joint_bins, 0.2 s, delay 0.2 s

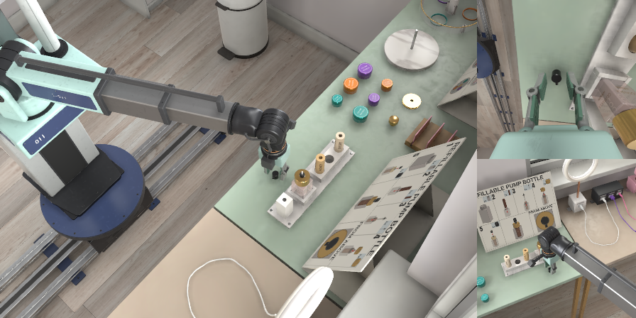R joints -22 91 158 152 0 -91 -80, 761 294 811, 0 0 -100, 98 21 0, 36. Torso joints 534. Base. Camera 1248 -250 2127, -39 33 -86, 75 65 -9

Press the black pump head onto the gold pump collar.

128 128 128 128 128 128 128 97 128 128 128 128
